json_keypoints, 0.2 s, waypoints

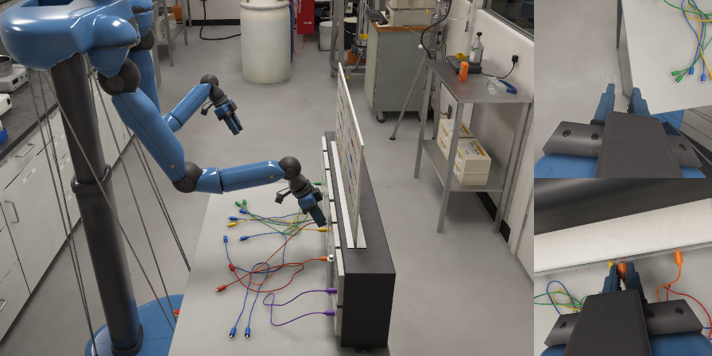R 652 -231 134, 46 -6 -89, -14 -99 0, 14. L 407 352 222, 45 -21 -87, -42 -91 0, 28. Base. Camera 365 -1627 1094, 7 87 -49, 100 -9 -3
{"right": {"points": [596.8, -223.5, 239.8, 654.4, -214.4, 133.5, 649.8, -247.7, 133.5]}, "left": {"points": [352.2, 377.3, 326.3, 396.6, 330.8, 222.2, 416.6, 374.0, 222.3]}, "base": [0.0, 0.0, 0.000]}

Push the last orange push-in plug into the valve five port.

{"right": {"points": [600.6, -223.5, 241.2, 654.9, -220.8, 133.8, 652.2, -240.6, 133.8]}, "left": {"points": [354.8, 377.1, 325.6, 398.9, 330.6, 221.4, 419.0, 373.8, 221.5]}, "base": [0.7, -0.1, 0.000]}
